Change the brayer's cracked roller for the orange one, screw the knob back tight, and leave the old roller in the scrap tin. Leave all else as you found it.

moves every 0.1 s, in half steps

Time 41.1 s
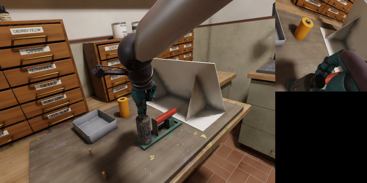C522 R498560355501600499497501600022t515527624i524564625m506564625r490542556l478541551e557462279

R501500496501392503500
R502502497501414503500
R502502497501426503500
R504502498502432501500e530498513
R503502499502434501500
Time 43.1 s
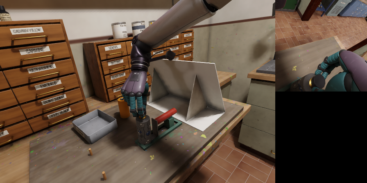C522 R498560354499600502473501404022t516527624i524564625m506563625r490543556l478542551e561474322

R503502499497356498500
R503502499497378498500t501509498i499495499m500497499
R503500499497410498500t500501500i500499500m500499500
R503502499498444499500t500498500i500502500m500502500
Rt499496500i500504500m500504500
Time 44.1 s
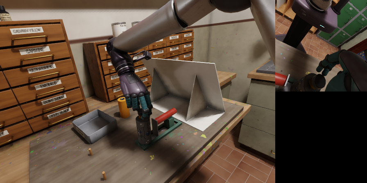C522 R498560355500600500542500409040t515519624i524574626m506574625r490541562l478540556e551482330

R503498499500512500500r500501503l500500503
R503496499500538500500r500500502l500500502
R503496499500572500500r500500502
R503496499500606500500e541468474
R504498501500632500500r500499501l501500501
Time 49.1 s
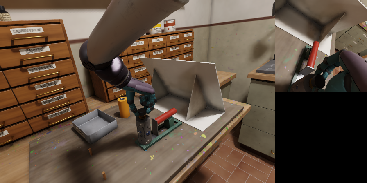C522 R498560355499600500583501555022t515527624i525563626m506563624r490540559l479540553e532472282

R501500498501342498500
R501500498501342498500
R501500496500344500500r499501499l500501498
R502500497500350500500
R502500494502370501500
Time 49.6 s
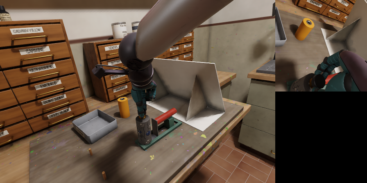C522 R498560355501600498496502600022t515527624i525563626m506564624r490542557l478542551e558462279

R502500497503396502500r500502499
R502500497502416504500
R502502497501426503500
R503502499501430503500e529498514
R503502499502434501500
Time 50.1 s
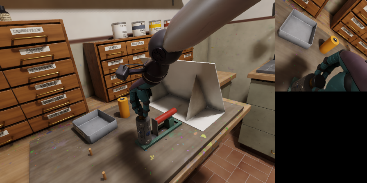C522 R498559354500600499443501582022t514527624i525563626m506564624r490543556l478542551e568461280

R504502501502436501500
R504502501500436500500
R502502501500436500500e506502530
R502502501499432502500
R502502501499418502500
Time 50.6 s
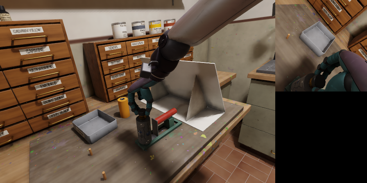C522 R498559354501600500414501551022t515527624i525563626m506564624r490543556l478542551e570461284

R500500500498404503500e496508567
R500500500498386503500
R500500500498370503500
R503502499498356503500
R503500499498348503500
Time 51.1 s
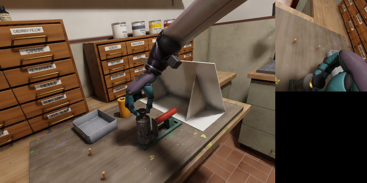C522 R498559354501600501404501473022t515527624i525563626m506563624r490543556l478542551e568464300

R503502499496344502500
R503502499497342501500
R503502499497342501500t501518495m501495499
R504502498497344501500
R504502501498348499500
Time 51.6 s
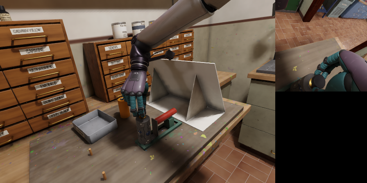C522 R498559354499600501475501403022t514527624i525563626m507564625r490543556l478542551e560474322

R504502501498358499500
R503502499497382498500t501509498i499494499m500497499
R503502499497414498500t501500500i499500500m500499500
R503502499499446497500t500498500i500502500m500502500
Rt500496500i500504500m500505500
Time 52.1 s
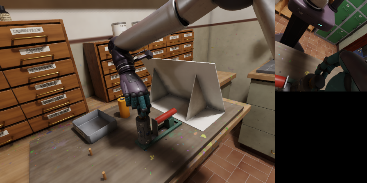C522 R498559354500600500540500408026t515525625i525565626m507565625r490543556l478542551e551481329

Rt499492500i500511500m500510500r500499502l500499501
Ri499510499m500509500r500500504l501498505
Rt500497500i499506499m500505500r500499504l500499504
Rt501501500r500497504l501498504
Ri500499500r500497504l500499504
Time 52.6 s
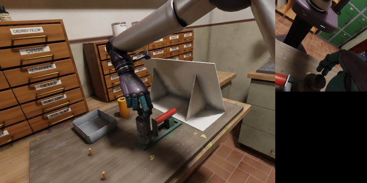C522 R498560354500600500542500409041t515519625i524575625m507574625r490541561l478539555e551482329

R503498499500514500500r500499504l501499504
R503496499500540500500r500500504
R503496499500576500500r500500502
R503496499499610502500r500500502l500500501
R503498499499634502500e554456459
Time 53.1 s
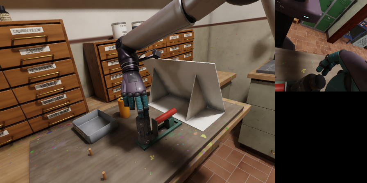C522 R498560354500600501504501400039t515520625i524574625m507574625r490540566l479539559e554480328

R503498499499648502500
R503498499499656502500
R502498501499658502500
R503496502500658500500
R503498502502658501500
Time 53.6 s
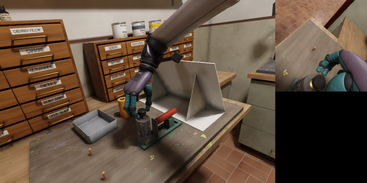C522 R498560354501600500417501445039t515520625i524574625m507574625r490540566l479539559e565469313

R504498501502656501500
R506498499502654501500
R506498499501640503500
R504498498503618502500
R503498499503594502500
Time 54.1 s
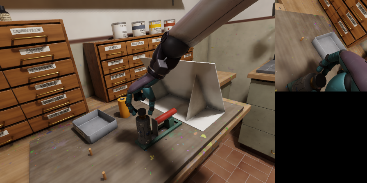C522 R498560354501600499406501535039t515520625i524574625m507574625r490540566l479539559e570462291

R501496498503580502500e502494446
R500496500502572501500
R501496498502568501500
R500498500502566501500
R500498500502564501500e488500478
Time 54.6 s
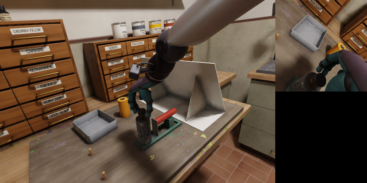C522 R498560354501600499430501571039t515520625i524574625m507574625r490540566l479539559e570461283

R500498500502564501500
R500496500502566501500
R500496500502580501500e463504483
R501496503502594501500
R501496503503608499500
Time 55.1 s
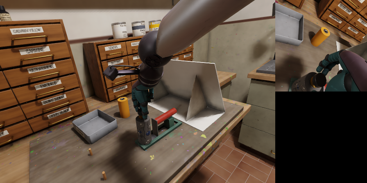C522 R498560354500600498477502597039t515520625i524574625m507574625r490540566l479539559e566461280

R501496503503626499500
R502496501503640499500
R503498499503652499500
R501500498501656498500
R502500497499656497500
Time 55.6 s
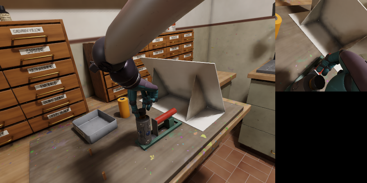C522 R498559355499600500557500582039t515520625i524574625m507574625r490540566l479539559e544466279

R501502496498656499500
R501502496498656499500
R501502496497654501500t500506500i500496500m500495500
R499502497497644501500
R499502497496624502500t500506500i500496500m500495500
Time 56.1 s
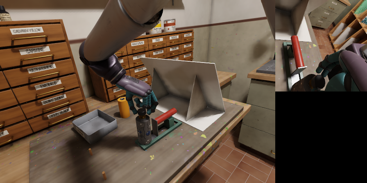C522 R498559355500600502599500484031t515525625i524570625m507570625r490540566l479539559e522479287

R501502498496584502500t500505500i500496500m500495500
Rt500505500i500496500m500495500
Rt500500499i500496500m500495500
Ri500496500m499500500
Ri500495500
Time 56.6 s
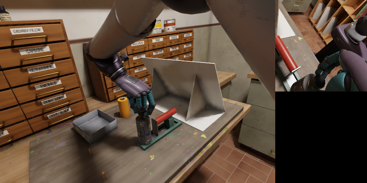C522 R498559355500600501591500458026t515525624i524565625m506566626r490540566l479539559e518484293

Rt501504500i499500500m500498500
Rt501510498i499498499m500495498r500500498l500500499
Rt501511498i499497499r500500497l501500497
Rm500495498
R503500499t501510498i499495499r500500497l501501497
Rt501512497i499494498m500494498r500500497l501501497
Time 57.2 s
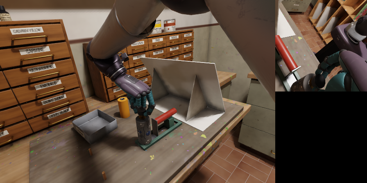C522 R498559355500600500591500458023t515527624i524565625m507565625r490540562l479540556e518484293

hold
Rr500500497l500500498
Rt501513497m499493498l500500498
Rr500501497l500500498
Rl500501498
R501500498500488500500t501514496i499494498r500501498
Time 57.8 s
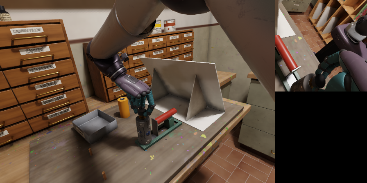C522 R498559355500600500591500458023t515527624i524565625m506565625r490541558l479541552e518484293

R501500498500470500500r499501498
R503500499500434500500t501515496i499493498m500493497l500501499
R503500499500398500500t501516496i499492498m500492497r500501499
R504500498500368500500r500502499
R503500499500352500500
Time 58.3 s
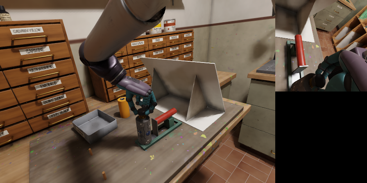C522 R498559355499600500599501511022t516528624i524565625m506564625r490543556l478542551e523479287

R503500499501346498500
R503500499501342498500
R501500498501342498500
R501500498500342500500
R501502498502344501500t499517495
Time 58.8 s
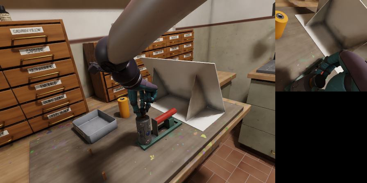C522 R498559355500600499541501591022t515527624i524565625m506564625r490543556l478542551e546466279

R502502497502346501500
R502502497502364501500
R502502497502388501500
R502502497502410501500
R502502497502424501500
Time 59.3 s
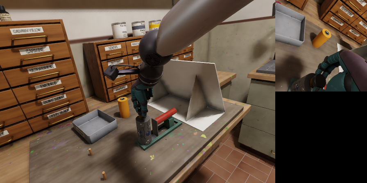C522 R498559354501600499461501592022t514528624i524565625m506565625r490543556l478542551e565461279

R503502499501430503500e532498514
R503502499501434503500
R504502501501436503500
R504502501502436501500
R502502501500436500500e507500529
